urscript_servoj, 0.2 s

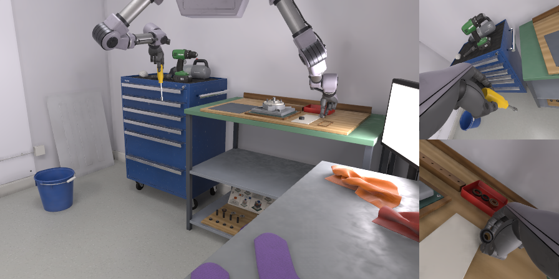R joints -12 34 77 34 -29 15, 387 -530 872, 5 11 -99, 95 -32 1, 29, tips 14 25 124, 22 69 125, 5 68 125, -11 41 61, -27 38 55. L joints -36 40 139 7 -67 44, 321 361 1088, 0 0 -100, -98 -17 0, 20, tips 15 -28 124, 22 -63 125, 5 -63 125, -12 -43 56, -28 -40 50. Torso joints 663. Base. Camera -1446 -301 1243, 94 20 -29, 21 -98 1
servoj([-0.2113, 0.5946, 1.3493, 0.5885, -0.5128, 0.2679]) # right
rq_move(177) # right
set_thumb([0.014, 0.025, 0.124]) # right
set_index([0.022, 0.069, 0.125]) # right
set_middle([0.005, 0.068, 0.125]) # right
set_ring([-0.011, 0.041, 0.061]) # right
set_little([-0.027, 0.038, 0.055]) # right
servoj([-0.6210, 0.7047, 2.4307, 0.1283, -1.1706, 0.7605]) # left
rq_move(201) # left
set_thumb([0.015, -0.028, 0.124]) # left
set_index([0.022, -0.063, 0.125]) # left
set_middle([0.005, -0.063, 0.125]) # left
set_ring([-0.012, -0.043, 0.056]) # left
set_little([-0.028, -0.040, 0.050]) # left
set_torso([0.663])
set_base([0.000, 0.000, 0.0000])

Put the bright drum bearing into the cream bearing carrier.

rq_move(216) # right
set_thumb([0.019, 0.058, 0.112]) # right
set_index([0.021, 0.051, 0.120]) # right
set_middle([0.005, 0.052, 0.119]) # right
set_ring([-0.011, 0.041, 0.059]) # right
servoj([-0.6215, 0.7068, 2.4313, 0.1286, -1.1705, 0.7624]) # left
rq_move(240) # left
set_thumb([0.020, -0.066, 0.107]) # left
set_index([0.020, -0.041, 0.116]) # left
set_middle([0.005, -0.047, 0.118]) # left
set_base([0.000, 0.000, 0.0002])
